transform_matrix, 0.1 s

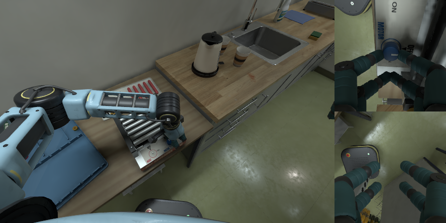R 329 -388 1068, 1 0 -100, -5 -100 0, 28, tips 18 -22 131, 19 22 131, -19 22 131, -19 -22 131. L 385 0 808, 8 -10 -99, 75 66 -1, 16, tips 19 17 129, 19 -16 130, -19 -5 127, -19 5 126. Base. Camera 126 4 1345, 58 5 -81, 8 -100 0
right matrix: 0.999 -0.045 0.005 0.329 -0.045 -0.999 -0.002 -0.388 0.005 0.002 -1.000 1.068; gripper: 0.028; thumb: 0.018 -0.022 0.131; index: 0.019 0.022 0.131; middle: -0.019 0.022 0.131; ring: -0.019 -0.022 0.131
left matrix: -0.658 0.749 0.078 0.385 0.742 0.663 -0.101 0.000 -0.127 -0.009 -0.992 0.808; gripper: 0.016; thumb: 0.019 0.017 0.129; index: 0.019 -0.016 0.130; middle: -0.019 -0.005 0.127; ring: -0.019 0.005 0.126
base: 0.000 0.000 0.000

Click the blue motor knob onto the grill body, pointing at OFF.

right matrix: 0.999 -0.045 0.005 0.330 -0.045 -0.999 -0.003 -0.388 0.005 0.003 -1.000 1.068
left matrix: -0.658 0.749 0.078 0.386 0.742 0.663 -0.101 0.000 -0.128 -0.009 -0.992 0.802; gripper: 0.001; thumb: 0.019 -0.012 0.115; index: 0.019 0.027 0.098; middle: -0.019 0.026 0.102; ring: -0.019 -0.026 0.102
